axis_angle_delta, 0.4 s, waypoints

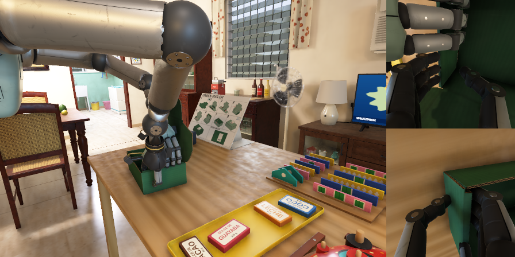R 438 -87 42, 5 31 -95, 13 94 31, 4, tips 0 -7 143, 23 15 146, 0 15 145, -23 15 145. L 517 -69 88, -3 -43 -90, 15 89 -42, 32, tips 0 25 145, 23 -26 147, 0 -25 147, -23 -25 147. Base. Camera 152 -751 411, 55 80 -25, 82 -58 -4

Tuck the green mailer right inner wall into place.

right position: 0.0 -0.1 -0.7; rotation: -0.87 0.48 -0.07 0.3; gripper: 0.0; thumb: 0.0 1.2 -0.5; index: 0.0 -1.3 -0.5; middle: 0.0 -1.3 -0.6; ring: 0.0 -1.3 -0.6
left position: 0.1 0.3 -0.8; rotation: 1.00 -0.09 -0.01 4.0; gripper: 1.7; thumb: 0.0 0.1 0.0; index: 0.0 0.8 -0.1; middle: 0.0 0.6 -0.1; ring: 0.0 0.4 0.0
base: 0.0 0.0 0.0
